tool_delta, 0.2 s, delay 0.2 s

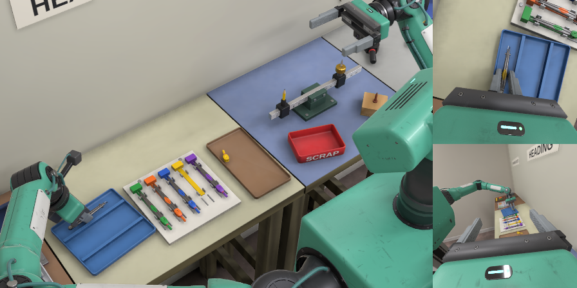R 254 930 1195, -86 7 -50, -50 4 87, 110. L -301 1223 922, 30 90 31, 72 0 -70, 17. Camera 2043, 0 73 68, 100 0 0

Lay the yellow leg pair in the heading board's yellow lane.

R500500500 L500500500500500500483
